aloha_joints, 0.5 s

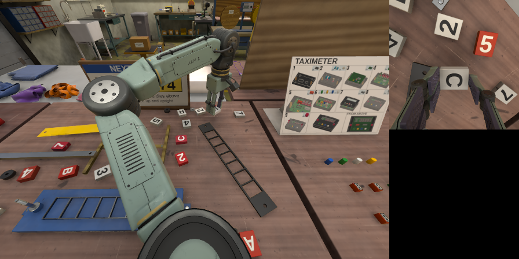R joints -40 111 78 93 -111 -100 -98, 726 -93 75, 1 0 -100, 66 -75 1, 46. Torso joints 549. Base. Head 0 45. Camera 238 0 422, 71 0 -71, 0 -100 0
[-0.691, 1.936, 1.359, 1.619, -1.938, -1.744, -1.717, 0.38, 0.549, 0.000, 0.000, 0.000, -0.002, 0.783]

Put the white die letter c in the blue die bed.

[-1.147, 1.930, 1.243, 1.913, -2.025, -1.739, -1.982, 0.29, 0.550, 0.000, 0.000, 0.000, -0.003, 0.783]
